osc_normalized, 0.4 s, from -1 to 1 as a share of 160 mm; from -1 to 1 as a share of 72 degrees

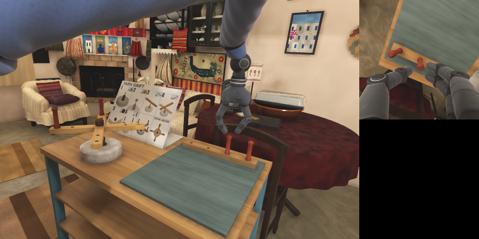R 934 -213 152, 0 1 -100, -56 83 0, 30, tips 0 -27 176, 15 26 178, -15 26 178. Base. Camera 188 -628 446, 69 66 -31, 70 -71 5

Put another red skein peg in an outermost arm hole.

[-0.001, 0.009, -0.055, 0.000, 0.000, 0.000, 0.71, 0.000, 0.030, 0.006, 0.000, -0.030, 0.006, 0.000, -0.034, 0.000, 0.000, 0.000, 0.000]
